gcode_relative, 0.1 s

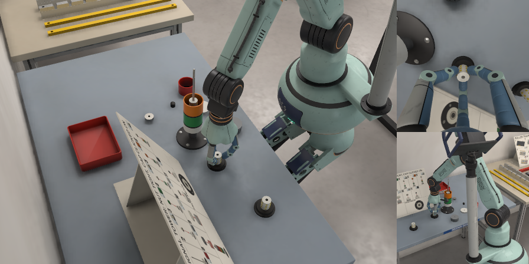R 402 175 820, 0 0 -100, -15 99 0, 21, tips 0 -18 147, 16 9 147, -17 10 146. Base. Camera 769 804 1712, -29 -61 -74, -91 41 2

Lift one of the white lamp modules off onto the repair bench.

G91 G1 X0.0 Y-0.3 Z9.6 A0.0 B0.0 C0.0 S33.8
M100 (thumb) 0.0 -7.7 0.0
M100 (index) 6.7 4.0 0.1
M100 (middle) -6.2 3.5 0.1
